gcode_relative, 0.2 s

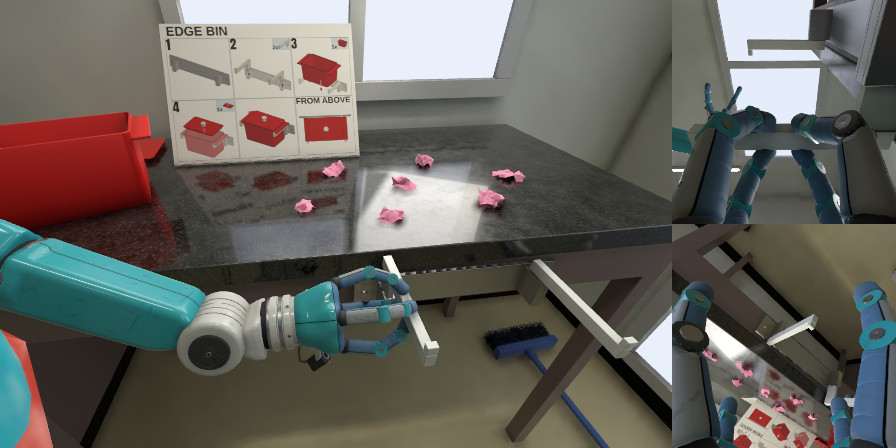R 509 -162 964, 36 39 -85, -74 68 0, 126, tips 0 -73 123, 72 0 123, 0 72 123, -72 0 123. L 379 152 849, 74 -67 4, 50 51 -70, 22, tips 0 17 121, 18 0 122, 0 -19 122, -18 0 122. Base. Head 40 34. Camera 144 57 1131, 63 53 -56, 64 -77 0

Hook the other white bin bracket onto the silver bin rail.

T2 G91 G1 X-0.2 Y0.9 Z-5.5 A-0.3 B0.4 C0.0 S7.8
